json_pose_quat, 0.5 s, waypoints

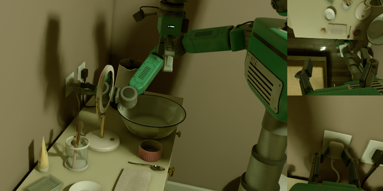R 722 -325 165, 98 -20 5, -20 -98 -2, 36. L 453 137 463, 0 0 -100, 0 -100 0, 116. Camera 601 1027 775, -10 -90 -42, -99 7 11
{"right": {"position": [0.722, -0.325, 0.165], "rotation": [0.066, 0.686, -0.074, 0.720], "gripper": 0.036}, "left": {"position": [0.453, 0.137, 0.463], "rotation": [0.001, -1.000, 0.000, 0.001], "gripper": 0.116}}

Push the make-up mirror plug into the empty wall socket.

{"right": {"position": [0.726, -0.327, 0.165], "rotation": [0.066, 0.686, -0.075, 0.720], "gripper": 0.026}, "left": {"position": [0.453, 0.138, 0.463], "rotation": [0.001, -1.000, -0.004, 0.001]}}
